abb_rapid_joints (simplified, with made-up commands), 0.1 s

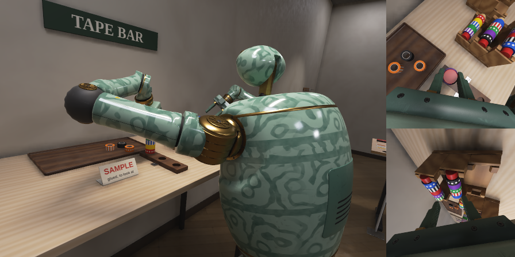R joints 102 53 -63 72 -94 94 59, 664 -285 156, 30 67 -68, -83 -17 -53, 52. L joints 126 55 -92 111 -100 81 -21, 559 175 140, 29 -40 -87, -82 -58 -1, 31. Torso joints 170. Base. Camera -224 604 345, 74 -63 -22, -63 -77 8
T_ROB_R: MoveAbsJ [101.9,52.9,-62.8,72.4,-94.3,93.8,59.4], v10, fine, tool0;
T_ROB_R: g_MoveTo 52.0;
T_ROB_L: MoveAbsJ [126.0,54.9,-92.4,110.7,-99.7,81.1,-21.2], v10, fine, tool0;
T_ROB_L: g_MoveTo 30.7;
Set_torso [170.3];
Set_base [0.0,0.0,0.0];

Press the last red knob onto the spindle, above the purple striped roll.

T_ROB_R: MoveAbsJ [101.9,52.8,-62.8,72.1,-94.3,93.8,59.3], v20, fine, tool0;
T_ROB_L: MoveAbsJ [125.4,54.9,-92.6,110.9,-100.0,80.5,-20.9], v30, fine, tool0;
T_ROB_L: g_MoveTo 19.6;
